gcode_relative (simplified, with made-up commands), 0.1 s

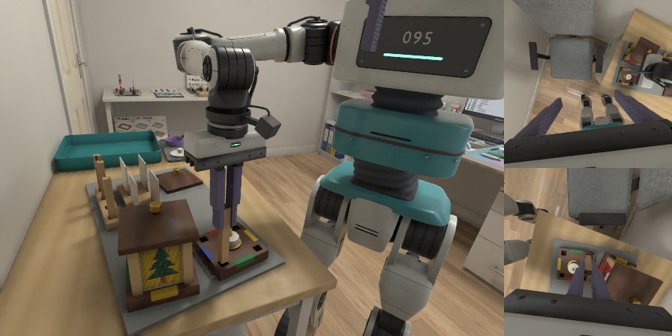R 456 -190 135, 0 0 -100, 95 -32 0, 15. L 437 60 442, 0 0 -100, 0 -100 0, 128. Base. Camera 785 76 428, -76 -50 -40, -57 82 7

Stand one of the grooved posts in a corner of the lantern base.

T1 G91 G1 X0.2 Y0.5 Z-2.1 A-0.2 B0.1 C0.0 S0.2
